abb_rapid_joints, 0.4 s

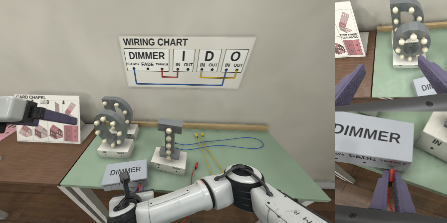R joints 59 -6 -101 98 -158 93 97, 382 130 34, 59 11 -80, 19 -98 0, 12. L joints 22 79 11 134 -106 93 45, 441 380 349, 67 6 -74, 9 -100 0, 111. Torso joints 401. Base. Head 2 34. Camera 158 3 589, 83 3 -56, 3 -100 0
T_ROB_R: MoveAbsJ [58.5,-6.2,-101.2,98.5,-158.4,93.0,97.1], vmax, fine, tool0;
T_ROB_R: g_MoveTo 11.6;
T_ROB_L: MoveAbsJ [22.2,79.2,10.8,133.8,-106.4,92.5,44.6], vmax, fine, tool0;
T_ROB_L: g_MoveTo 111.0;
Set_torso [401.1];
Set_base [0.0,0.0,0.0];
Set_head [2.0,34.1];

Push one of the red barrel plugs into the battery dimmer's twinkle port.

T_ROB_R: MoveAbsJ [62.6,-6.5,-103.2,96.9,-154.6,89.7,98.9], vmax, fine, tool0;
T_ROB_R: g_MoveTo 0.0;
T_ROB_L: MoveAbsJ [22.8,79.6,10.0,133.5,-106.2,92.1,44.6], vmax, fine, tool0;
Set_torso [399.8];
